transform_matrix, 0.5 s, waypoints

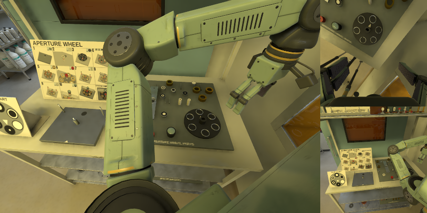R 343 -413 1021, 0 0 -100, 0 -100 0, 120. Base. Camera 223 -37 1310, 59 -32 -74, -48 -88 0
matrix: 1.000 0.000 0.003 0.343 0.000 -1.000 -0.001 -0.413 0.003 0.001 -1.000 1.021; gripper: 0.120
base: 0.000 0.000 0.000

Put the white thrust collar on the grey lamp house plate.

matrix: 1.000 0.000 0.000 0.345 0.000 -1.000 0.000 -0.414 0.000 0.000 -1.000 1.020
base: 0.017 -0.005 0.000
